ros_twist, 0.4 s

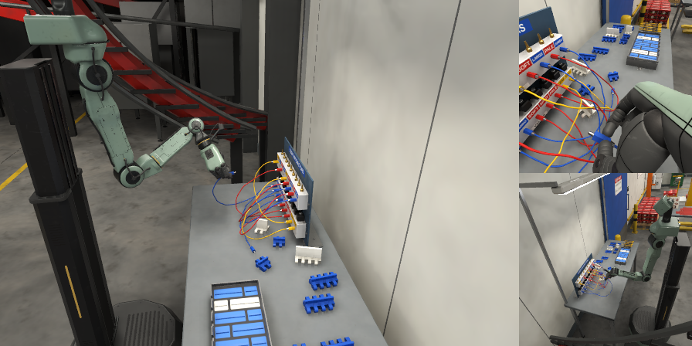R 556 77 207, 53 16 -84, -2 -98 -19, 0, tips 22 42 128, 24 67 131, 8 54 76, -13 51 67. Base. Camera 387 -1327 885, 19 88 -43, 98 -21 1

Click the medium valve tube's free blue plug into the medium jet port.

twist: {linear: {x: 0.247, y: -0.014, z: 0.037}, angular: {x: -0.18, y: 0.22, z: -0.04}}
gripper: {position: 0.000}
thumb: {thumb_x: 0.002, thumb_y: -0.005, thumb_z: 0.004}
index: {index_x: 0.000, index_y: 0.001, index_z: 0.000}
middle: {middle_x: 0.000, middle_y: -0.001, middle_z: -0.003}
ring: {ring_x: 0.000, ring_y: 0.005, ring_z: -0.001}
cmd_vel: {linear: {x: 0.000, y: 0.000}, angular: {z: 0.000}}
